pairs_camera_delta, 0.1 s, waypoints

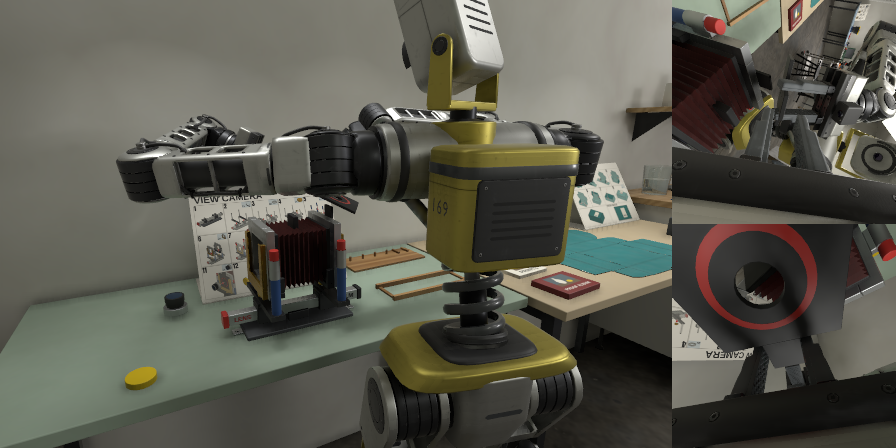R -64 -91 899, -72 64 26, -13 24 -96, 35. L -127 -122 900, 90 44 -1, 42 -87 -27, 23. Base. Camera 450, -1 -97 -24

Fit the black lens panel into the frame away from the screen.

R: position x=+1 y=+0 z=+1 rotation rx=-0.2 ry=+0.7 rz=-0.5 grip=-10 | L: position x=+21 y=+10 z=+0 rotation rx=+0.3 ry=+0.2 rz=+0.3 | base forward=+0 left=+0 turn_left=+0.0
